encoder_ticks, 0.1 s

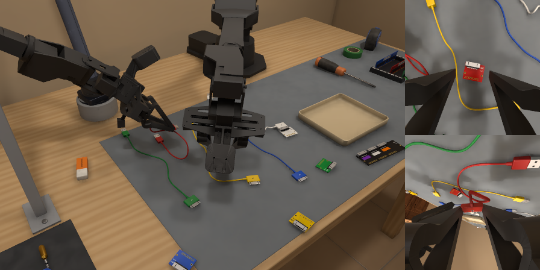R joints 75 20 107 -70 19 65, 262 31 75, 48 58 -66, -87 42 -27, 25. L joints 50 53 41 3 109 0, 369 83 50, -29 27 -92, 77 64 -5, 44. Camera 740 -326 498, -58 55 -61, 69 72 -1
2898,2273,3268,1251,2266,2785,25,2620,2656,2512,2081,3289,2045,44

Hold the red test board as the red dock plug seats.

2892,2273,3252,1390,2255,2710,15,2631,2656,2529,2054,3269,2017,44
